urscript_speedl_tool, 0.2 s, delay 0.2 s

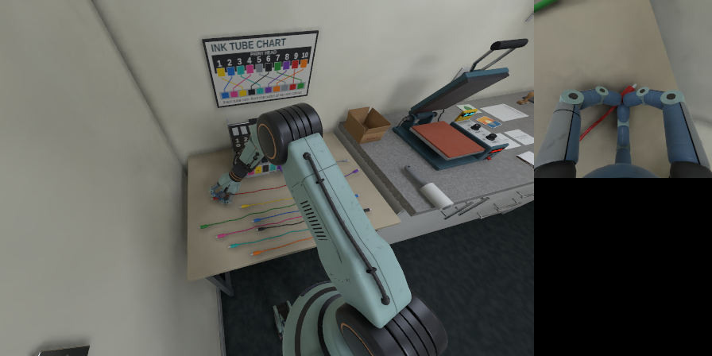R -218 697 444, -59 79 -15, -59 -30 75, 5, tips 0 -11 132, 8 5 131, -9 6 132. Base. Head -14 52. Camera 1556, 0 78 62, 100 0 0

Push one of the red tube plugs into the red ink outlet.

speedl(in_tool([0.016, 0.008, -0.024, 0.00, 0.00, 0.00]), a=5)
rq_move(255)
set_thumb([0.000, 0.007, 0.002])
set_index([-0.021, -0.009, -0.019])
set_middle([0.011, 0.000, -0.005])
set_base([0.000, 0.000, 0.00])
set_head([0.00, 0.00])
